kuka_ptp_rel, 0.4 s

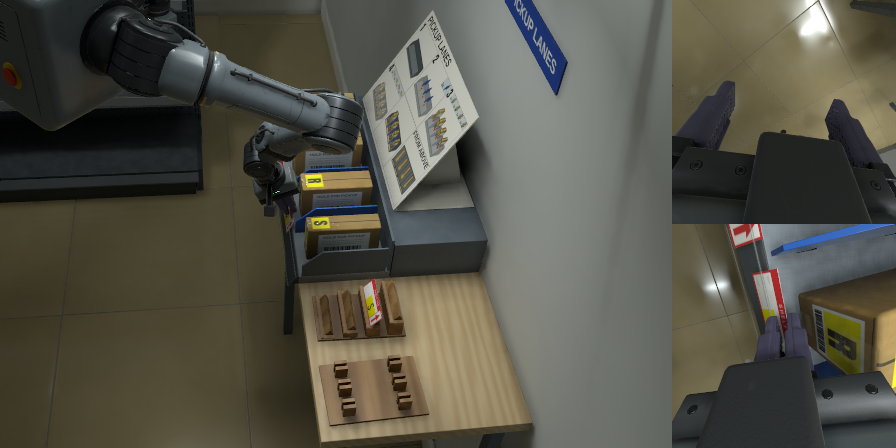R joints 60 45 -117 101 -27 -48 80, 406 -250 45, 40 -9 -91, 68 -65 36, 8. L joints 21 0 18 79 -35 -101 18, 537 316 154, 0 0 -100, 0 -100 0, 94. Torso joints 640. Base. Camera -671 -1137 1397, 58 40 -71, 62 -78 7

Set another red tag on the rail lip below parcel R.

R: PTP_REL {A1 -0.14, A2 -0.16, A3 0.04, A4 -0.06, A5 -0.10, A6 -0.25, A7 0.08}
R: GRIP(6.3)
